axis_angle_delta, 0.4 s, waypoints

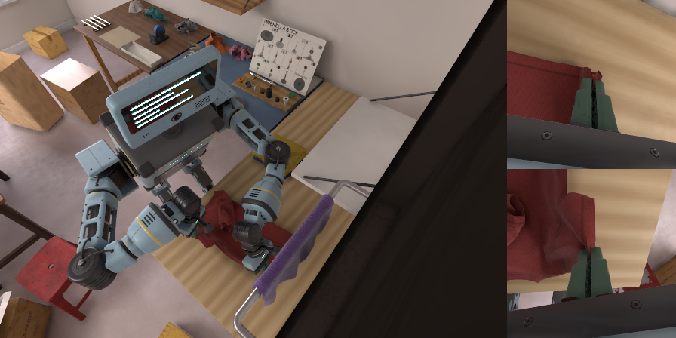R 381 -140 896, 2 -12 -99, 40 -91 12, 3. L 652 -31 832, 49 -2 -87, 19 -97 13, 3. Base. Camera 849 -224 1854, -45 37 -81, 67 74 -4

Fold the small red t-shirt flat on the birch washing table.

right position: -1.0 6.1 2.4; rotation: -0.31 -0.17 -0.94 11.0; gripper: 0.0
left position: -0.3 2.1 0.6; rotation: -0.97 -0.25 0.01 4.6; gripper: 0.0
base: 0.0 0.0 0.0
